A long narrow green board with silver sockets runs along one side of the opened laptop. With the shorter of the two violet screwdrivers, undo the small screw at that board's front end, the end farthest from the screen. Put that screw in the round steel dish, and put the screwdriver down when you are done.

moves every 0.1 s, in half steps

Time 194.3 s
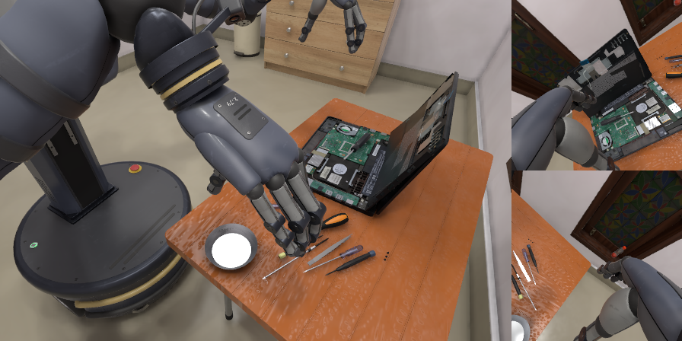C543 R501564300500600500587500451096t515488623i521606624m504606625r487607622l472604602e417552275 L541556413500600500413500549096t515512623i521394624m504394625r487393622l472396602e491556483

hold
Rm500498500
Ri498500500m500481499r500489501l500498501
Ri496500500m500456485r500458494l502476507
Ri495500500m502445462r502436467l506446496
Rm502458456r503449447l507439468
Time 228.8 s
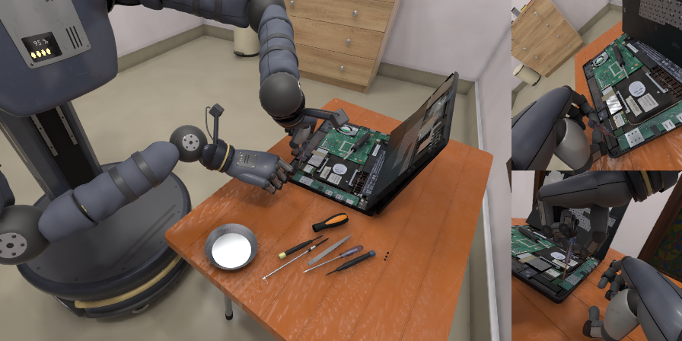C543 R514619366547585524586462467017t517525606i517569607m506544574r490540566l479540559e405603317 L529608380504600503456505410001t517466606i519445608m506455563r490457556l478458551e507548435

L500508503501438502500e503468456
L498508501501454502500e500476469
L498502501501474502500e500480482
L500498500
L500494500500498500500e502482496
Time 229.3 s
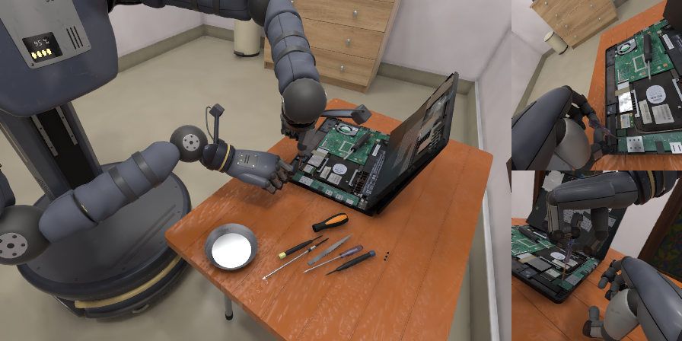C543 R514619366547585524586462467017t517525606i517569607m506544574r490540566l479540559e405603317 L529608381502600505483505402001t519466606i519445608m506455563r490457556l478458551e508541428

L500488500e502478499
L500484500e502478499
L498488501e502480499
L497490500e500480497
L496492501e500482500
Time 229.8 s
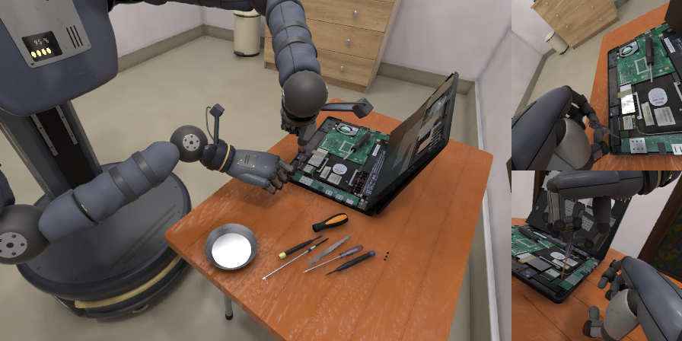C543 R515618366547585524586462467017t517525606i517569607m506544574r490540566l479540559e405603317 L529604381502600505483505402001t519466607i519445608m506455563r490457556l478458551e508536427

Re503502500
hold
hold
hold
L500502500500522500500e501474502
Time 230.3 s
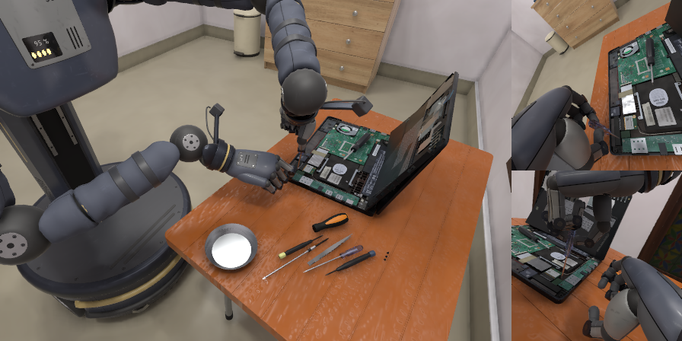C543 R514618366547585524586462467017t517525606i517569607m506544574r490540566l479540559e406603316 L528604381502600505481505402001t519466607i519445608m506455563r490457556l478458551e508535427

L500506500500548500500
L501504502500572500500e503464532
L503502503500592500500
L504498502500602500500
L503498500500602500500
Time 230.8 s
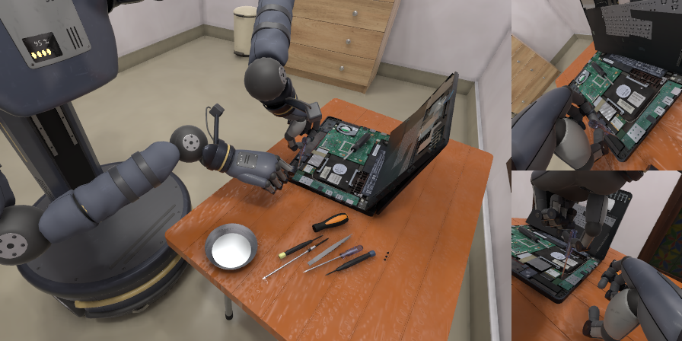C543 R514619366547585524586462467017t517525606i517569607m506544574r490540566l479540559e405603316 L529605381505600502416505445001t519466607i519445608m506455563r490457556l478458551e509526437

L502500499500602500500
L503500497498602501500
L503500497498602501500e481486593
L502500499500602500500t502478487
L502500499500602500500
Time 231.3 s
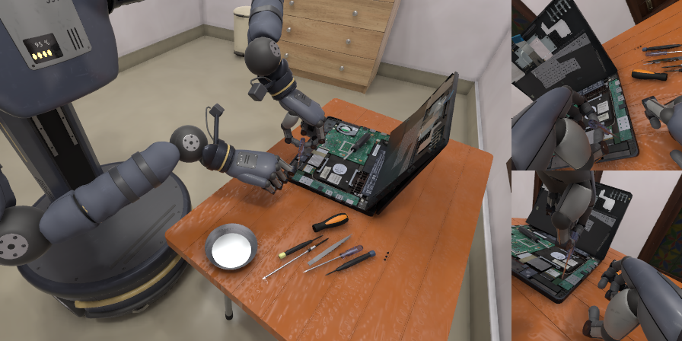C543 R514619366547585524586462467017t517525606i517569607m506544574r490540566l479540559e406603316 L530605380504600498408504539001t519466607i519445608m506455563r490457556l478458551e505523462

L503498497497598500500
L502500499497576500500
L504498499498552501500
L504498499498542501500e498466494
L502500499498540501500
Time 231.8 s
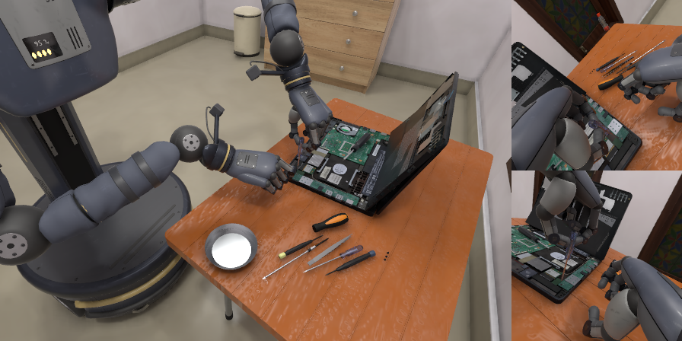C543 R515618366547585524586462467017t517525606i517569607m506544574r490540566l479540559e406603316 L530605380501600495447505585001t519466607i519445608m506455563r490457556l478458551e501518470

L499500498500540500500e503458469
L502500499500536500500e501470479
L504498499500530500500
L502498499500528500500
L497502500500528500500
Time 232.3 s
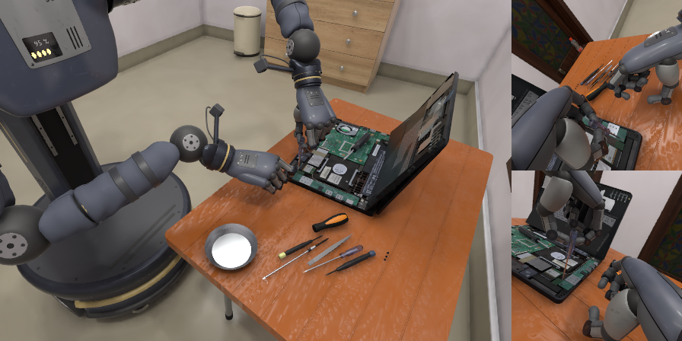C543 R514619366547585524586462467017t517525606i517569607m506544574r490540566l479540559e406603316 L530605379500600495475505597001t519466607i519445608m506455563r490457556l478458551e501516468

L497500500500528500500e499554524
L499498498500530500500
L500500500499530498500e500550510
L499502498500544500500e504560502
L497500500500566500500
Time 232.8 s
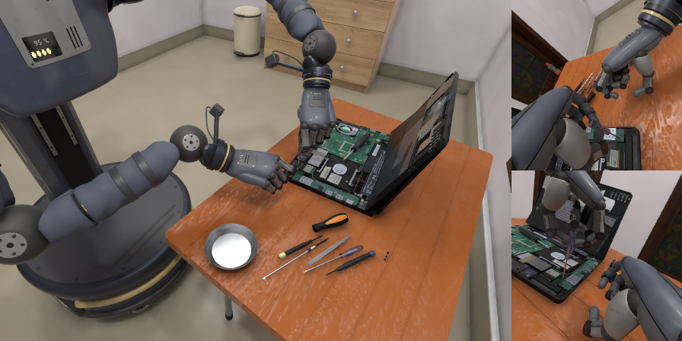C543 R514619366547585524586462467017t517525606i517569607m506544574r490540566l479540559e405603317 L529605379498600496511504599001t519466607i519445608m506455563r490457556l478458551e502531472

L499500498500582500500
L497498497499594498500
R500500500 L496500498500602500500
L496500498500604500500
L497500500500596500500e517506395
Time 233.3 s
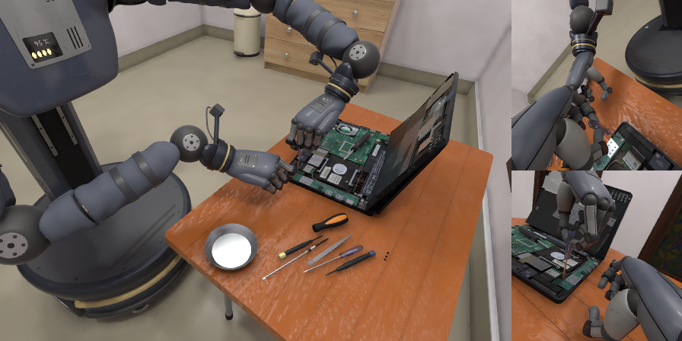C543 R515619366547585524586462467017t517525606i517569607m506544574r490540566l479540559e406603317 L529605379495600497585506552001t519466607i519445608m506455563r490457556l478458551e507540452

L497500500502578499500
L498498501503554497500
L500500503502526499500
L501500502502508499500
hold
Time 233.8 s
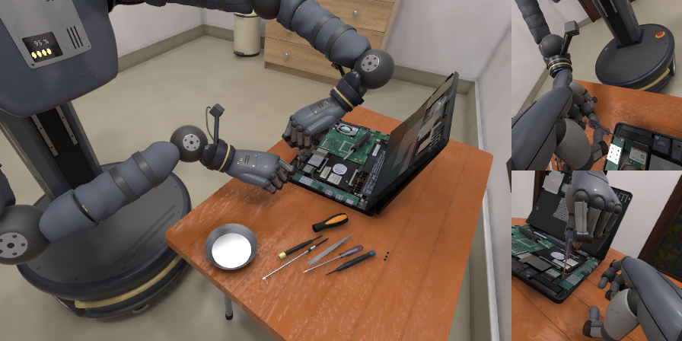C543 R515619366547585524586462467017t517525606i517569607m506544574r490540566l479540559e406603317 L528605379495600500598505521001t519466607i519445608m506455563r490457556l478458551e508540439

hold
L499504498
L500510497502500499500
L502512499
L500510500502500499500t501478487
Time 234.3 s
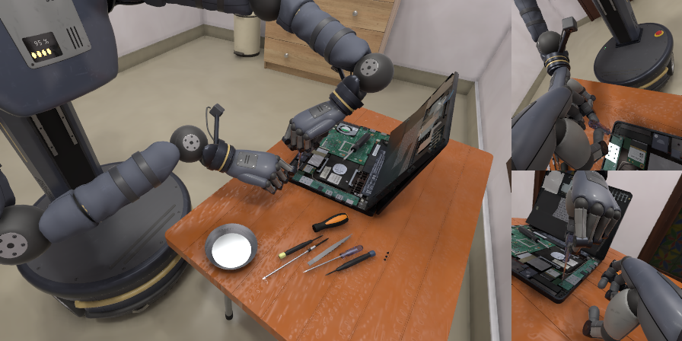C543 R515619366547585524586462467017t517525606i517569607m506544574r490540566l479540559e406603317 L529607379496600501598504521001t519466607i519445608m506455563r490457556l478458551e508541438

L499508498
L499508498500496500500
L500506500500484500500
L501504502500468500500e501496530
L501504502500446500500
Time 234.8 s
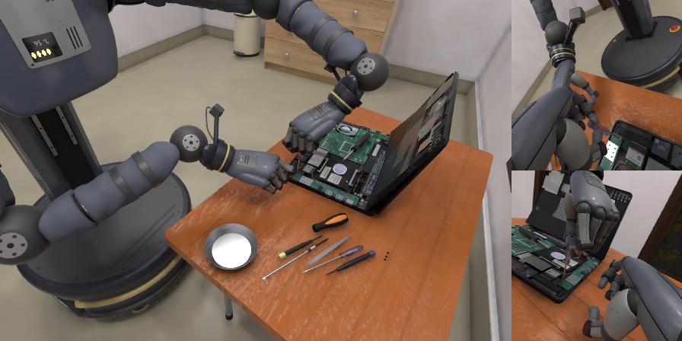C543 R514619366547585524586462467017t517525606i517569607m506544574r490540566l479540559e406603317 L529608378496600501592504538001t517466607i519445608m506455563r490457556l478458551e508541441

L503506500500430500500
L503504503500424500500e491496577
L503504503500424500500
L503506503498424501500
L503506503498422501500e480486571
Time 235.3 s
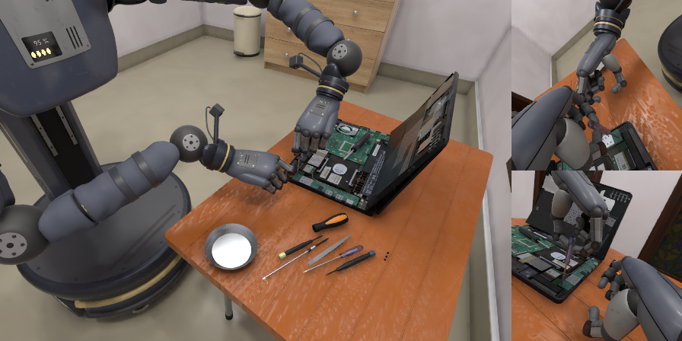C543 R514619366547585524586462467017t517525606i517569607m506544574r490540566l479540559e405603317 L529608378496600498546504589001t517466606i519445608m506455563r490457556l478458551e505539461

L503506503500422500500
L500504503500426500500
L500506503500432500500e486468537
Re501500502 L500506503499440498500e493454516
L500506503500446500500
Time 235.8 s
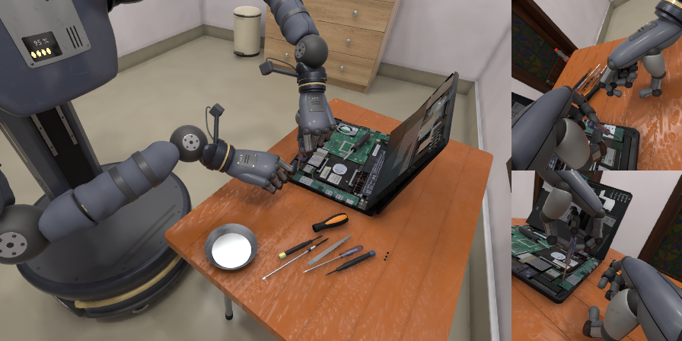C543 R514619366547585524586462467017t517525606i517569607m506544574r490540566l479540559e405603317 L530608379499600496484503599001t517466606i519445608m506455563r490457556l478458551e502530472

L500506503498450501500
L497506503498456501500e497486505
L496506501500458500500e496520511
L498506501501448502500e495552519
L501506504501434502500
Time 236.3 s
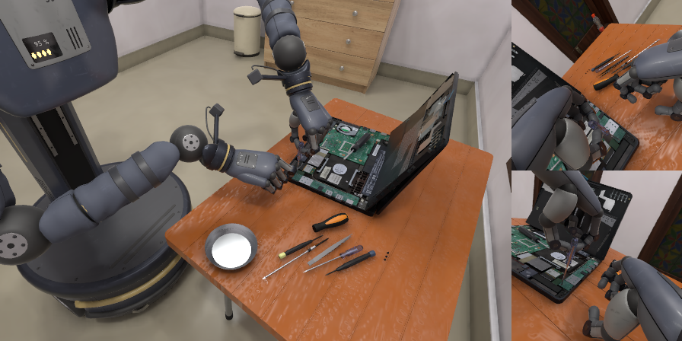C543 R514619366547585524586462467017t517525606i517569607m506544574r490540566l479540559e406603317 L530608379500600496441503581001t517466606i519445608m506455563r490457556l478458551e501530474

L502506506500426500500
L500506503500424497500
L500506503502422499500
L500506503500422500500
L498506501500424500500
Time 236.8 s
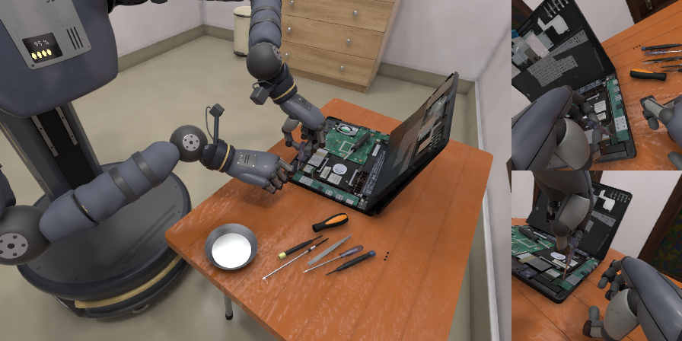C543 R514619366547585524586462467017t517525606i517569607m506544574r490540566l479540559e406603317 L530608380503600496403504522001t517466607i519445608m506455563r490457556l478458551e503538467

L498504501502424499500
L498504501503422500500e518514428
L498506501501422502500e516504425
L497504500500424500500
L497504500502424499500
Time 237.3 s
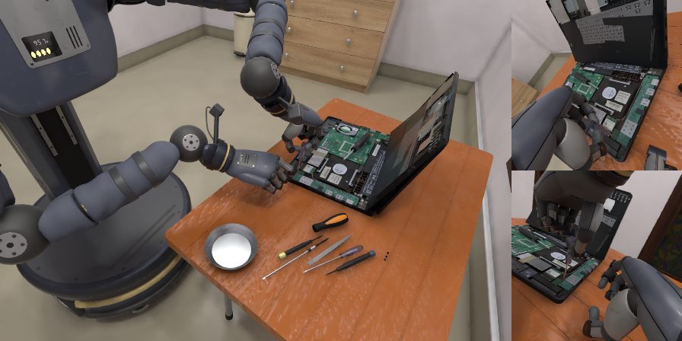C543 R514619366547585524586462467017t517525606i517569607m506544574r490540566l479540559e405603317 L530608380505600499412504453001t517466607i519445608m506455563r490457556l478458551e508542449

L498506501503422500500e504514432
L496506501501422502500e504488432
L496506501501424502500e503470438
L498504501500424500500e500482443
L500504500500434500500
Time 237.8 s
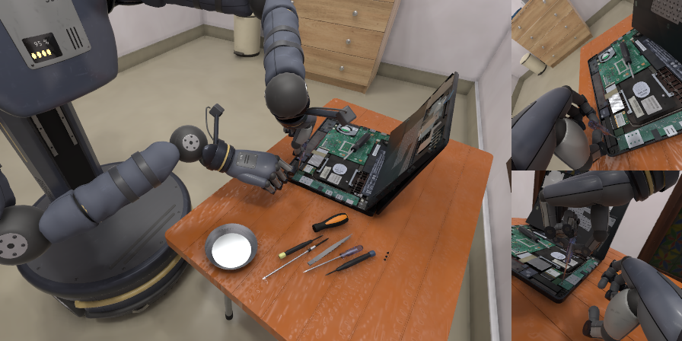C543 R514619366547585524586462467017t517525606i517569607m506544574r490540566l479540559e406603317 L529608380504600502464503407001t517466607i519445608m506455563r490457556l478458551e508540432

L500504500501448502500
L498502501501468502500
L497500500
L500496500
L500490500
